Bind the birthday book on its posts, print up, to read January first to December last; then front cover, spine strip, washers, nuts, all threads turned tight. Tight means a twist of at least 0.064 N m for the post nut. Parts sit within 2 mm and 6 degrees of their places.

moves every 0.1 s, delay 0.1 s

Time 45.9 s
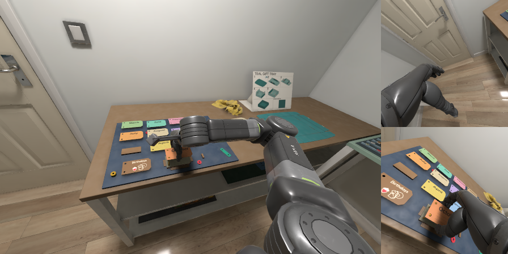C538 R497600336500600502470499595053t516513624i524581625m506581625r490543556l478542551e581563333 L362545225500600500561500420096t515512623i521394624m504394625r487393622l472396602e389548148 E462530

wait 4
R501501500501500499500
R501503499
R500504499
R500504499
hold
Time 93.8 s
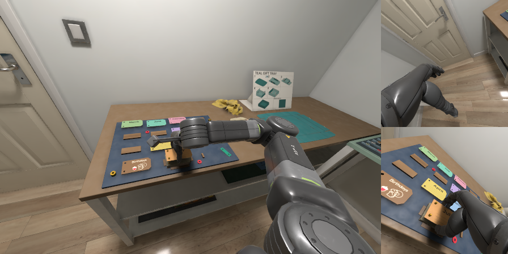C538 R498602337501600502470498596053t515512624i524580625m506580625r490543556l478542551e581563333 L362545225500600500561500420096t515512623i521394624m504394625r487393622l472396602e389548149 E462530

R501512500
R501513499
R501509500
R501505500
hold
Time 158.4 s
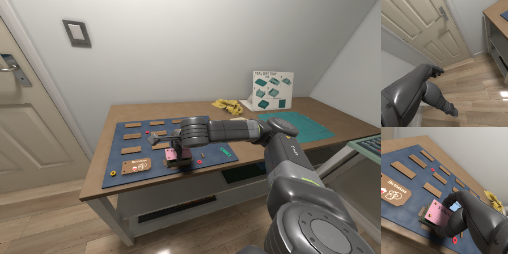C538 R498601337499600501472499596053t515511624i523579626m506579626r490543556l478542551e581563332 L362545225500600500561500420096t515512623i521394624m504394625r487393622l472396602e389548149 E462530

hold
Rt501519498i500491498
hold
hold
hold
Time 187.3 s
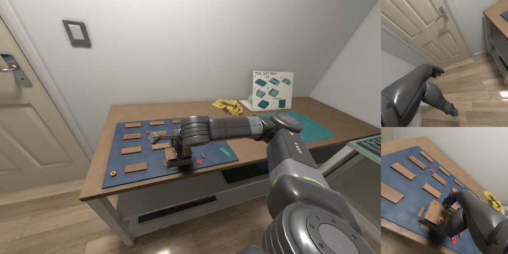C538 R498600337499600502472498596053t515512625i524579625m506580625r490542556l478542551e582559333 L362545225500600500561500420096t515512623i521394624m504394625r487393622l472396602e389548149 E462530

R501503500
R501502500500500500500
hold
R501500500
hold
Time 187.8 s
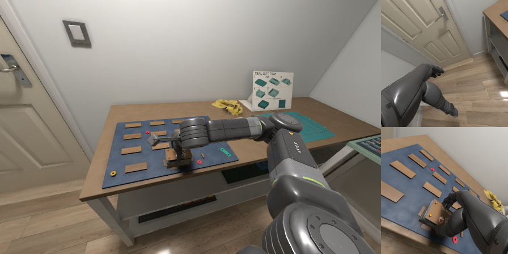C538 R498602337499600501473499596053t515512625i524579625m506580625r490542556l478542551e582559333 L362545225500600500561500420096t515512623i521394624m504394625r487393622l472396602e389548149 E462530

hold
hold
hold
R501497500
R501495500
hold
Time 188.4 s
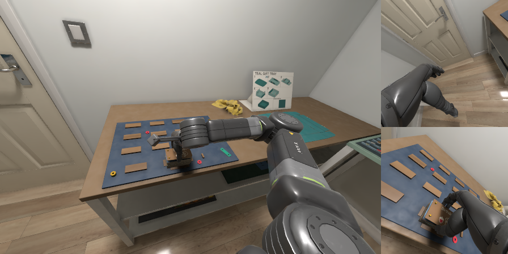C538 R498601337499600501473499596053t515512625i524579625m506580625r490542556l478542551e582558333 L362545225500600500561500420096t515512623i521394624m504394625r487393622l472396602e389548149 E462530

hold
hold
R500500500
R500502500
R500503500
R501502500
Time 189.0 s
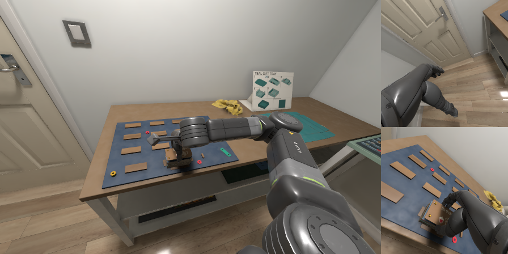C538 R498601337499600501473498596053t514512625i524579625m506580625r490542556l478542551e582558333 L362545225500600500561500420096t515512623i521394624m504394625r487393622l472396602e389548149 E462530

hold
hold
R501500500
hold
hold
hold
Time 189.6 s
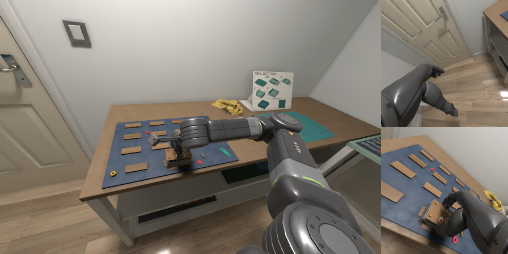C538 R498602337499600501473498596053t514512625i524579625m506580625r490542556l478542551e582559333 L362545225500600500561500420096t515512623i521394624m504394625r487393622l472396602e389548149 E462530

R501497500
R501495500
Ri500491499m499492499r500501500
hold
hold
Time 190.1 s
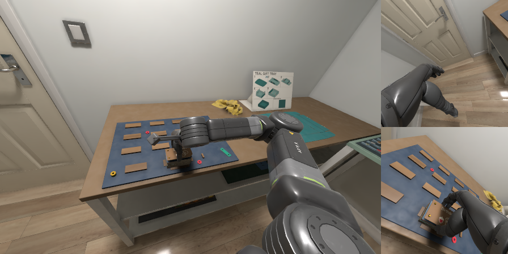C538 R498601337499600501473499596053t514512625i524579625m506580625r490543556l478542551e582558333 L362545225500600500561500420096t515512623i521394624m504394625r487393622l472396602e389548149 E462530

hold
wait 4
R500500499500500499500
R500502499
R500503500
hold
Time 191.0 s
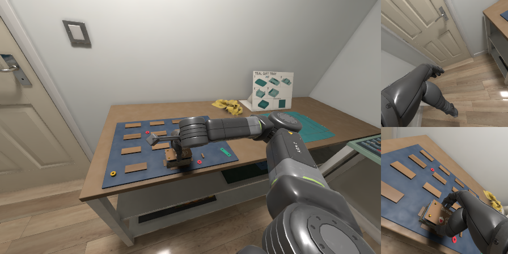C538 R497601337500600501473499596053t514512625i524579625m505580626r490543556l478542551e581558333 L362545225500600500561500420096t515512623i521394624m504394625r487393622l472396602e389548148 E462530

R502501500
hold
hold
hold
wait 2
R500502500
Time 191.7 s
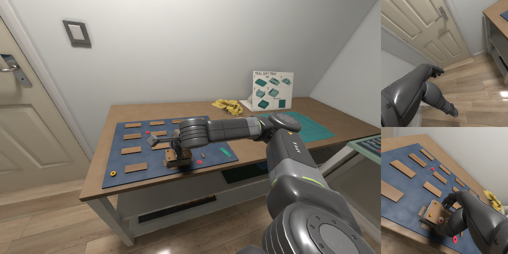C538 R498602337500600501473499596053t514512625i524579625m505580626r490543556l478542551e581559333 L362545225500600500561500420096t515512623i521394624m504394625r487393622l472396602e389548149 E462530

R500504500
hold
R501501500
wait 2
Rt501509499i500495499m500496499
Rt500499500i500499500m500499500
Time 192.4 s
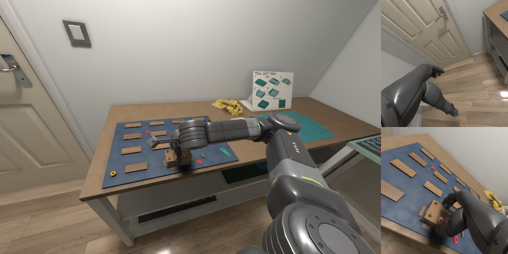C538 R498603337500600501473499596053t514512625i524579625m505580626r490543556l478542551e581559333 L362545225500600500561500420096t515512623i521394624m504394625r487393622l472396602e389548149 E462530

Ri500501500m500501500
Rt500499500i500502500m500502500
Rt500499500i500503500m500503500
Rt500498500i500503500m500503500
Rt500494500i500507500m500507500r500498503l500499503
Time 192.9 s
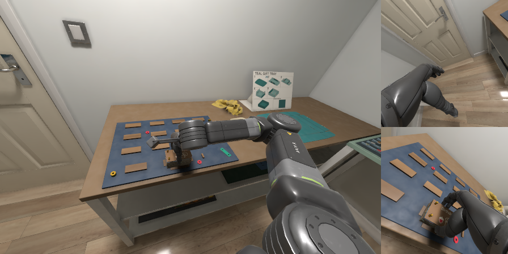C538 R498603337500600501473499596058t514509625i525582625m506583626r490543556l478542551e581559333 L362545225500600500561500420096t515512623i521394624m504394625r487393622l472396602e389548149 E462530

Rt500496500i499506500r500497504
Rr500498506l501498506
Rt501500500m501501500
R501497500l500500503
R501493500r500500502l500500502
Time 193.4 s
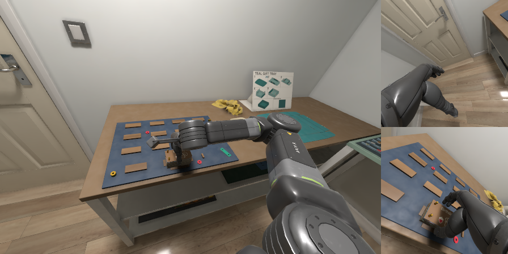C538 R498603337500600501473499596068t515505625i524588625m506589626r490540562l479539557e581559333 L362545225500600500561500420096t515512623i521394624m504394625r487393622l472396602e389548149 E462530

R501486500r500500502l500500502
R501479499r500500502
R501477499r500500502
R501481500
R501488500
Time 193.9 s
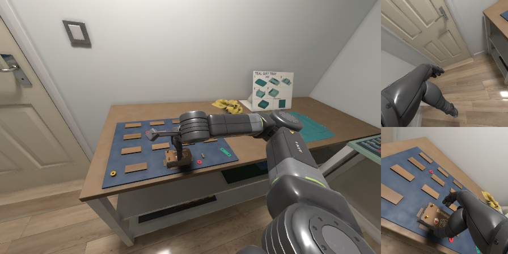C538 R498596337500600501473499596068t515505625i524588625m507589626r490540565l478540559e581557333 L362545225500600500561500420096t515512623i521394624m504394625r487393622l472396602e389548149 E462530

hold
hold
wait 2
Rt500498500i499503500m499495498
Rt500493500i497509500m498477490
Rt500487499i494511500m499463472
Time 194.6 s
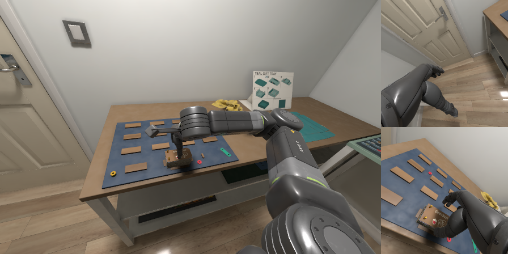C538 R498594337500600501473499596068t515504625i523590625m506585624r490540566l478540559e580556333 L362545225500600500561500420096t515512623i521394624m504394625r487393622l472396602e389548149 E462530

Rt500485498i494513498m500463460
Ri498509498m499478463
Rm500491479
Rt500498500i497502499m501497492
Rm501500495
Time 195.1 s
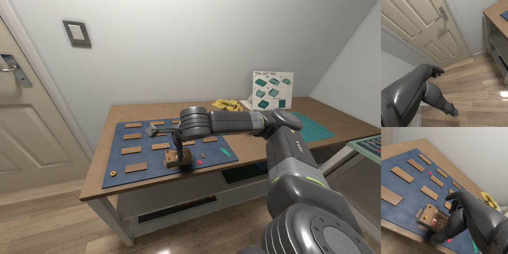C538 R498594337500600501473499596071t515488623i518605624m505544579r490540566l478540559e580556333 L362545225500600500561500420096t515512623i521394624m504394625r487393622l472396602e389548149 E462530

Rt500506502i497494502
R506499502500496500500t500514502i499486502
R513499504500489500500t500511501i500483497m500500499
R526499508500477500500t500510500
R537500511499466500500t500507496i500491489
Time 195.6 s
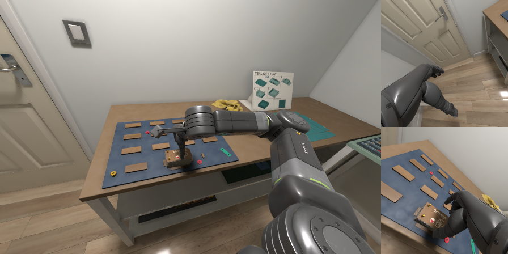C538 R501594338501600501464499593051t515500625i515589624m506544575r490540566l478540559e585556331 L362545225500600500561500420096t515512623i521394624m504394625r487393622l472396602e390548148 E462530

R542499512499460500500t500510489i501490485
R541499512500459500500t501512483i501489488
R538501512500459501500t500509485i501490493
R537504512500460501500t501511491i501492498
R537506512500462501500t501510497
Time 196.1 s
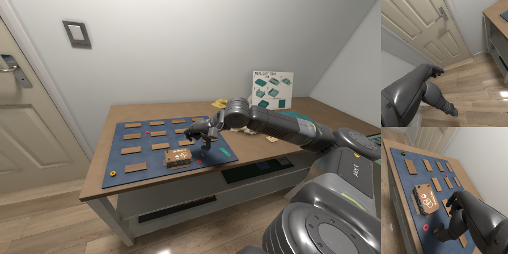C538 R519594344501600500415500553028t516515608i516573608m506544574r490540566l478540559e612554309 L362545225500600500561500420096t515512623i521394624m504394625r487393622l472396602e389548149 E462530

R539509513500462500500t500502499e513501483
R541512514500462500500t500502499i501495499m500500498r500500498l501500499e506503491
R543515514500459500500t500501500i500499500m500499500r500500501l501499501e501505500
R546517514500455500500m500500501r500500501e494502509
R545517514500453500500m500500501l500500501e489502516
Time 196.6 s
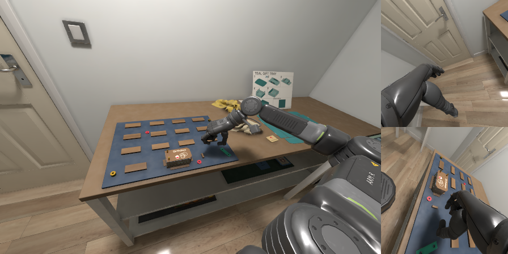C538 R538600350500600500400500492018t517523606i518567607m506543574r490540565l479539559e618554301 L362545225500600500561500420096t515512623i521394624m504394625r487393622l472396602e389548149 E462530

R543517514500454500500t500503499i500497499m500500499r500500499l500500499
R533517510500464499500t500502500i500501500m500500499r500500499l500500499
R520516506500478499500r501500500
R508512502500490499500m500500501r500500501l500500501
hold
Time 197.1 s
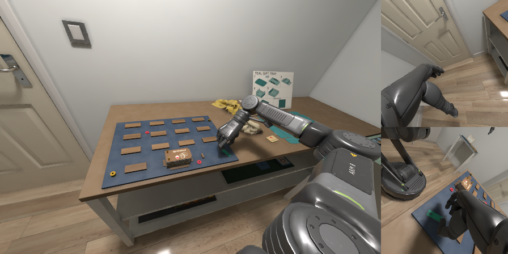C538 R554608355499600500420499440016t517525606i517569607m506543574r490540566l479539559e613555308 L362545225500600500561500420096t515512623i521394624m504394625r487393622l472396602e389548148 E462530

hold
R500499500
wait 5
R499499499
hold
R499499500
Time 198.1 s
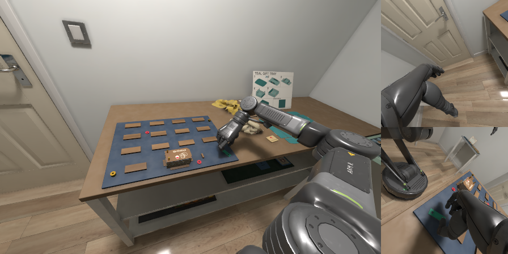C538 R554609355500600500421500439016t517525606i517569607m506543574r490540566l478539560e612555309 L362545225500600500561500420096t515512623i521394624m504394625r487393622l472396602e389548148 E462530

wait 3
R502504499500499500500
R503509499
R504515498
R503517499
R502514499
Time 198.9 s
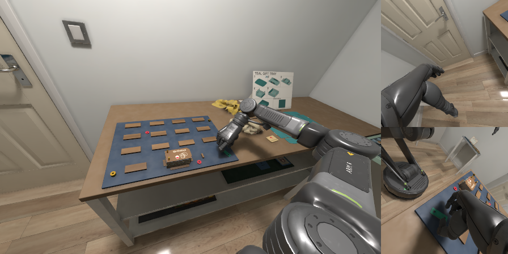C538 R555612355500600500421500438016t517525606i517569607m506543574r490540566l478539560e612556309 L362545225500600500561500420096t515512623i521394624m504394625r487393622l472396602e389548148 E462530

R501509500
R500504499
hold
hold
R500500500t501503500i500498501
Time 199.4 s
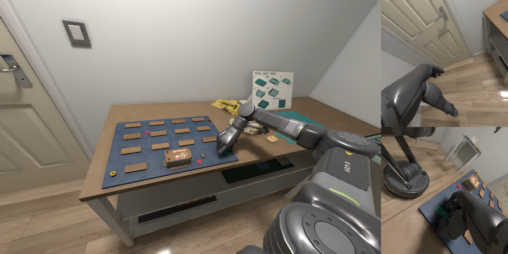C538 R556616354500600500421500438016t517525606i517569607m506543574r490540566l478539560e612556309 L362545225500600500561500420096t515512623i521394624m504394625r487393622l472396602e389548148 E462530

Rt501508500i501493501
Rt501510500i501491501
Rt500501499i500498499m500500499r500500499l501500499
Rt500501499i500498499m500500497r500500497l501500497
Rt500501499
Rm500500497r500500497l501500497
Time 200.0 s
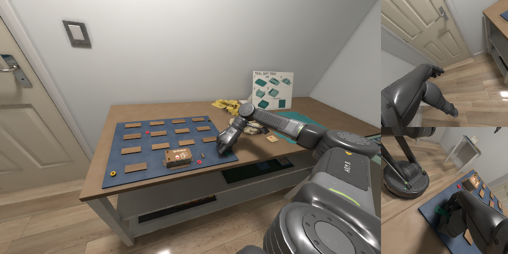C538 R556616354500600500421500438007t517531606i518564607m506543573r490540565l479539559e612556309 L362545225500600500561500420096t515512623i521394624m504394625r487393622l472396602e389548149 E462530

Rt500502499i500497499m500500497r500500497l501500497
Rt500502499m500500497r500500497
Rm500500497r500500497l500500498
Rm500500497r500501497l500501498
R500499500m500500497
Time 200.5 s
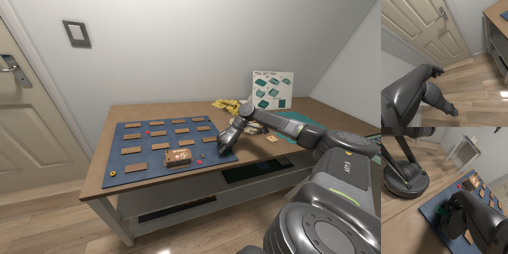C538 R556616354500600500421500438005t517533605i518563607m506543569r490540561l479539555e612556309 L362545225500600500561500420096t515512623i521394624m504394625r487393622l472396602e389548148 E462530

R500497500i500497499
R500495500t500503499m500501498r500501499l500501499
R500493500
R500489499
R498483499r499501499
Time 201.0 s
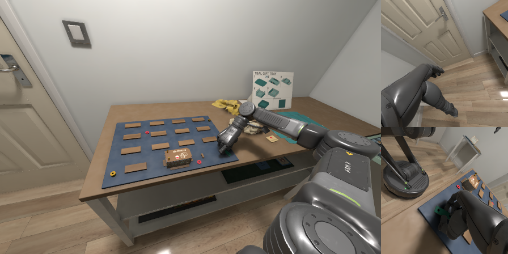C538 R556615354500600500421500438005t517533606i518562607m506544565r490541558l479541553e612556309 L362545225500600500561500420096t515512623i521394624m504394625r487393622l472396602e389548148 E462530

R492476498500501500500
R482472495500503500500
R467475491500505500500
R453481487500507500500
R445487485500508500500
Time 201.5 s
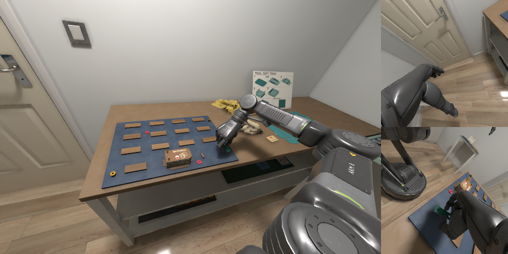C538 R549605353500600500419500441005t517533606i518562607m506544565r490542558l478541552e612555309 L362545225500600500561500420096t515512623i521394624m504394625r487393622l472396602e389548148 E462530

R444489485500509500500
R444490485500509500500
R444491485500509501500
R444493485500509501500
R443495485500509501500e475498522
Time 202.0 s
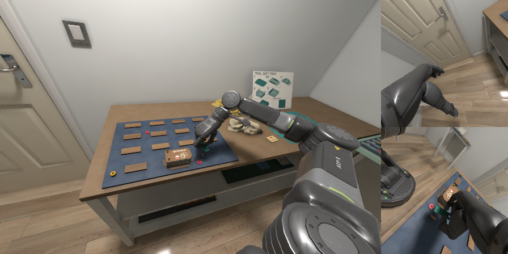C538 R523600346500600500412500453005t517533606i518562607m506544565r490542558l478541552e605556317 L362545225500600500561500420096t515512623i521394624m504394625r487393622l472396602e389548148 E462530

R443497485500509500500
R444498485500508500500
R447500485500507501500
R452500486500507501500
R464502490500506501500
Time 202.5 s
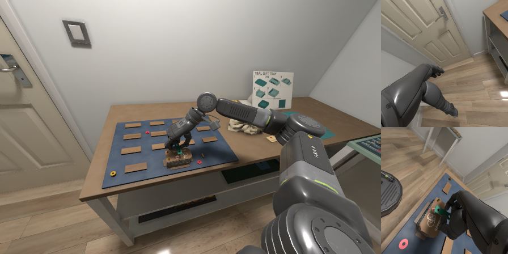C538 R496599339501600500406500465005t517533606i518562607m506544565r490542558l478541552e591556328 L362545225500600500561500420096t515512623i521394624m504394625r487393622l472396602e389548148 E462530

R477503493500504501500
R490502497
hold
R501499500
hold
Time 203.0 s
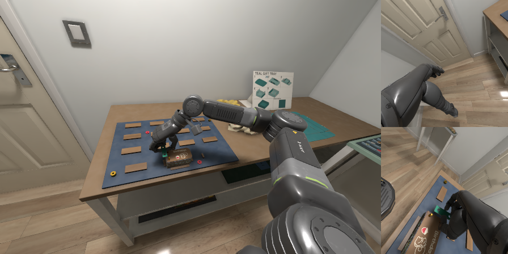C538 R485600336500600500404500471005t517533606i518562607m506544565r490542558l478541552e583556332 L362545225500600500561500420096t515512623i521394624m504394625r487393622l472396602e389548148 E462530

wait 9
R502499500
hold
hold
R501499499
hold
hold
R506499499499502499500
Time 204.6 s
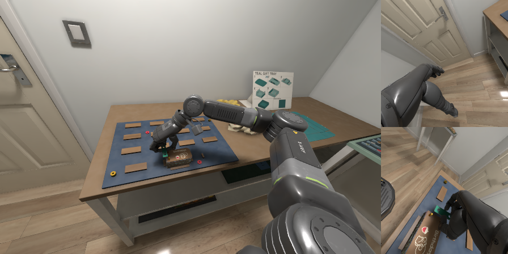C538 R485600336500600500404499471005t517533606i518562607m506544565r490542558l478541552e584556332 L362545225500600500561500420096t515512623i521394624m504394625r487393622l472396602e389548148 E462530

R510500498498502499500
R512501497498502499500
R511502497498502499500
R507503498
R504504500
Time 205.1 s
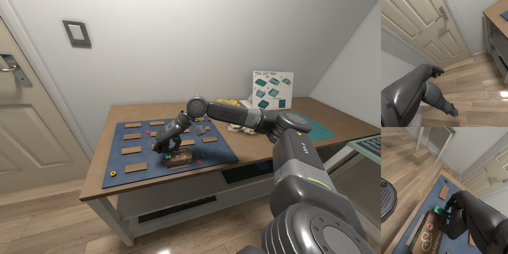C538 R489600335501600497404500473005t517533606i518562607m506544565r490542558l478541552e587556330 L362545225500600500561500420096t515512623i521394624m504394625r487393622l472396602e389548148 E462530

R501504500
R501503500
hold
R501500500
hold
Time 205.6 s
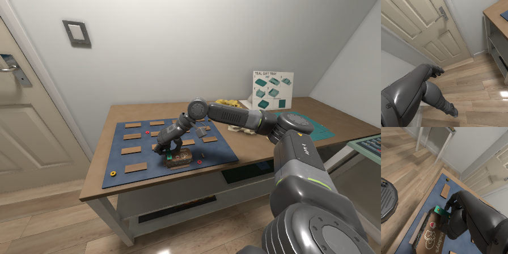C538 R490602335501600497403501474005t517533606i518562607m506544565r490542558l478541552e587557330 L362545225500600500561500420096t515512623i521394624m504394625r487393622l472396602e389548148 E462530

hold
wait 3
R500502499
R500504499
R501505499
R501503500
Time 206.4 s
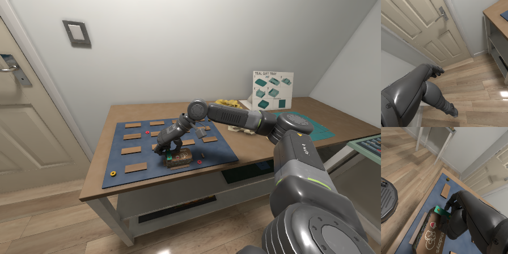C538 R490603335501600497403501474005t517533606i518562607m506544565r490542558l478541552e587557330 L362545225500600500561500420096t515512623i521394624m504394625r487393622l472396602e389548148 E462530

hold
hold
R501500500
hold
hold
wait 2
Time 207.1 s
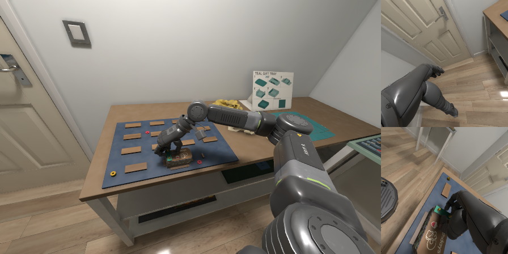C538 R490604335501600497403500474005t517533606i518562607m506544565r490542558l478541552e587558330 L362545225500600500561500420096t515512623i521394624m504394625r487393622l472396602e389548148 E462530

R501501500
R501503500
hold
hold
hold
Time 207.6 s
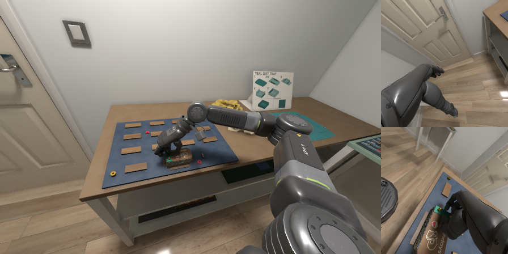C538 R490605335501600497403500474005t517533606i518562607m506544565r490542558l478541552e587558330 L362545225500600500561500420096t515512623i521394624m504394625r487393622l472396602e389548148 E462530

Rt501502499i500498500
Rt500501500i500499500
R500500499t500499500i500501500
Rt500498500
Rt500497500i500503500
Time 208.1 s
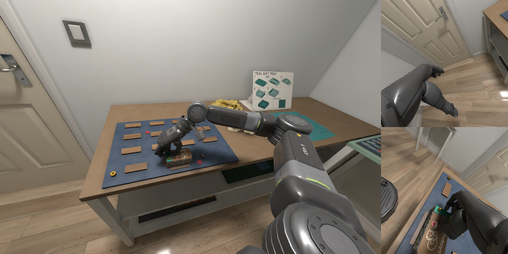C538 R490605335501600497403501474005t517533606i518563607m506544565r490542558l478541552e587558330 L362545225500600500561500420096t515512623i521394624m504394625r487393622l472396602e389548148 E462530

R501499500t499493500i499506500m500499504r500499502l500499502
Rm500500506r500497503l501498503
Rm500499507r500499506l500499505
R501498500t500498501m500500505
R501493500m500500504l500500503e500495500
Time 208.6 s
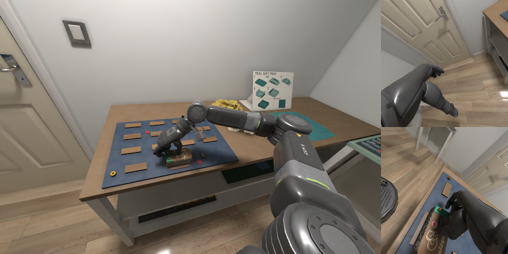C538 R490605335501600497403501474015t516526606i517569607m506543572r490540563l478539557e587558330 L362545225500600500561500420096t515512623i521394624m504394625r487393622l472396602e389548148 E462530

R502487500500501500500r500500502
R507482500500507500500r500500502l501500501
R515481500500516500500l501500501
R527486501501528500500
R536494502501538500500r500500501
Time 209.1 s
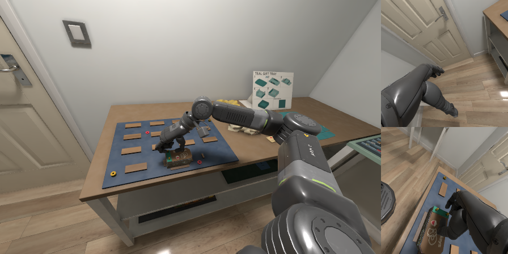C538 R493599335501600497401501487016t517525606i517569607m506544574r490541565l479539559e591556328 L362545225500600500561500420096t515512623i521394624m504394625r487393622l472396602e389548148 E462530

R542500502501544500500
R541503502501546500500
R540507502501547499500
R538511502501546499500
R537516502501545499500
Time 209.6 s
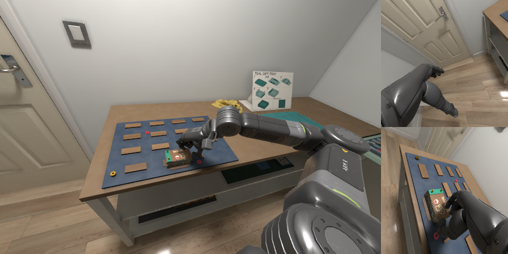C538 R512601336500600499417501556016t517525607i517569607m506544574r490540566l479539559e609555313 L362545225500600500561500420096t515512623i521394624m504394625r487393622l472396602e389548149 E462530

R533519502501541500500
R522518502501529500500
R512515502500516500500
R504509501
hold
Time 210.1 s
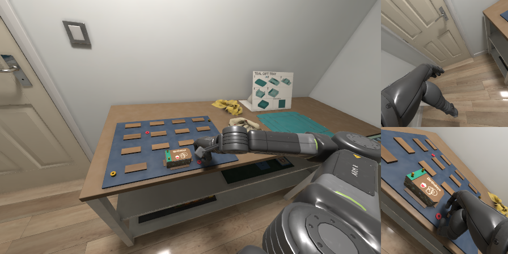C538 R523609337499600500454500589016t517525607i517569607m506544574r490540566l479539559e614555307 L362545225500600500561500420096t515512623i521394624m504394625r487393622l472396602e389548149 E462530

hold
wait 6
R499500501
hold
hold
hold
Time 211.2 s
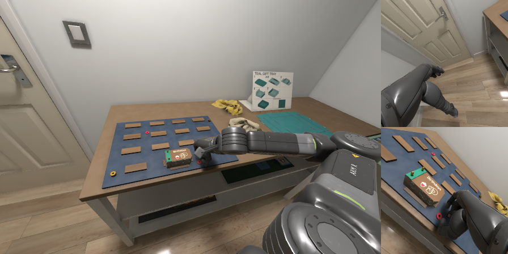C538 R523609337500600500454500589016t517525607i517569607m506544574r490540566l479539559e614555307 L362545225500600500561500420096t515512623i521394624m504394625r487393622l472396602e389548149 E462530

R500504500
R500509499
R500515499
R500517500
R500514501
R500509501
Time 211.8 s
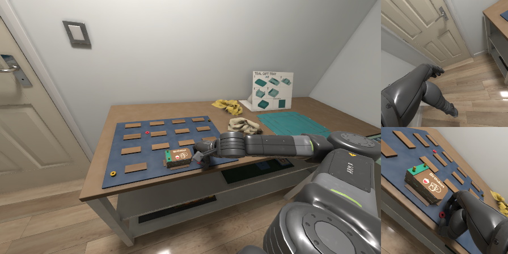C538 R523614337500600500454500589016t517525607i517569607m506544574r490540566l479539559e613556308 L362545225500600500561500420096t515512623i521394624m504394625r487393622l472396602e389548149 E462530

R501504500
hold
Ri500500501
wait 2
Rt501505500i501495501
Rt501511500i501490501
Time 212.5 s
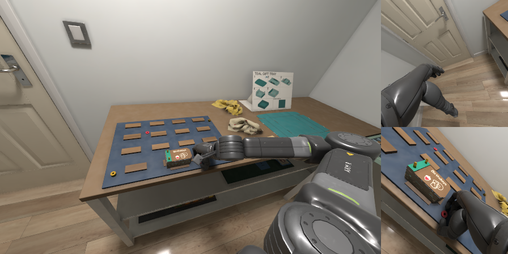C538 R523616337500600500454500589016t517525606i517569607m506544574r490540566l479539559e613556308 L362545225500600500561500420096t515512623i521394624m504394625r487393622l472396602e389548149 E462530

Rt500502500i500499500
Rt500502498i500498498m500500497r500500498l500500498
Rt500501498i500499498r500500497
R500500500m500500497l501500497
Ri500498500m500500497r500500497
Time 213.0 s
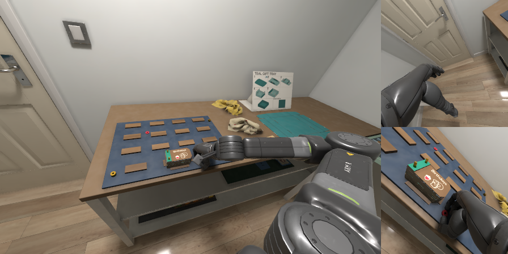C538 R523617337500600500454500589007t517532605i518564606m506544572r490540564l479539558e613556308 L362545225500600500561500420096t515512623i521394624m504394625r487393622l472396602e389548149 E462530

R500498500t500502500i500498500m500500497r500500497l501501498
R500496500m500500497l500500498
R500494500i500497500m500500497r500500497l500500498
R500491501t501503499m500500497l500500498
R500488501m500500497r500501498l500501498
